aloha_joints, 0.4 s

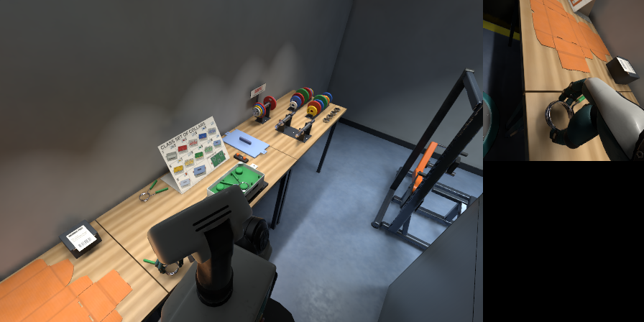R joints -15 10 124 35 -79 -36, 323 -178 47, -2 5 -100, 71 70 2, 52, tips 15 13 124, 24 80 125, 6 80 125, -10 41 58, -22 41 53. Torso joints 430. Base. Camera -125 169 1099, 32 -69 -65, -89 -46 5
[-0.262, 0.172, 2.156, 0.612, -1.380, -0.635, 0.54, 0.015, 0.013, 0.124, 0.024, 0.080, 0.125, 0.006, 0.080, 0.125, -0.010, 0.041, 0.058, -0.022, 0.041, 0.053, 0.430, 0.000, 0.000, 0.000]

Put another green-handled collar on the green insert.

[-0.181, 0.269, 2.404, 0.639, -1.599, -0.347, 0.39, 0.017, 0.044, 0.117, 0.023, 0.064, 0.123, 0.005, 0.064, 0.121, -0.010, 0.043, 0.056, -0.021, 0.041, 0.052, 0.430, 0.000, 0.000, 0.000]
